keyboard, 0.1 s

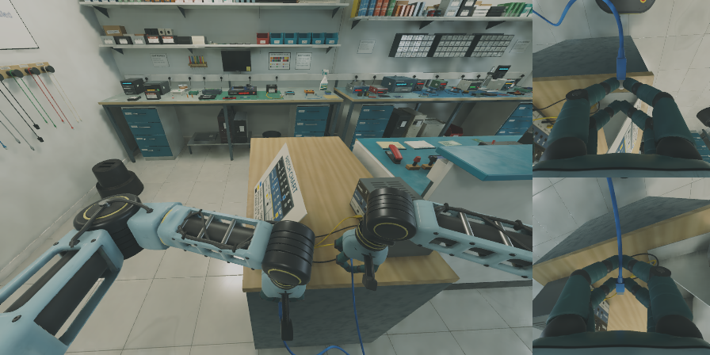R 214 448 242, 5 99 17, -96 0 28, 0, tips 19 -5 129, 19 3 130, -19 10 130, -19 -13 131. L 33 457 181, 0 99 17, -100 0 2, 1, tips 18 8 131, 19 -9 130, -19 -6 130, -19 4 130. Base. Camera 1468, 0 60 80, 100 0 0

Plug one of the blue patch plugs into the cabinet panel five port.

L> x1 B 2 -4 0.2
